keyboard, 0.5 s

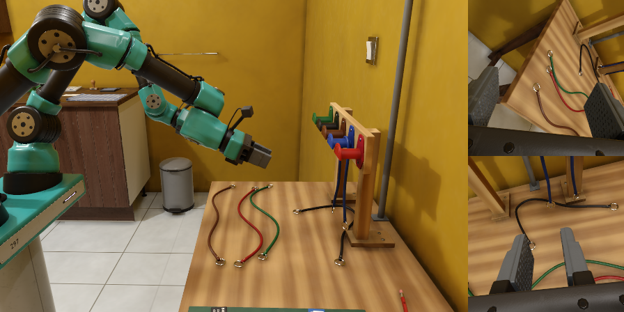R 76 319 902, 90 42 -8, -10 2 -100, 32. L -110 345 1261, 89 45 -10, 23 -63 -74, 94. Camera 514, 0 33 94, 100 1 0

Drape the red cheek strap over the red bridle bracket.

R> a35 f70 w15 i2 e19 j6
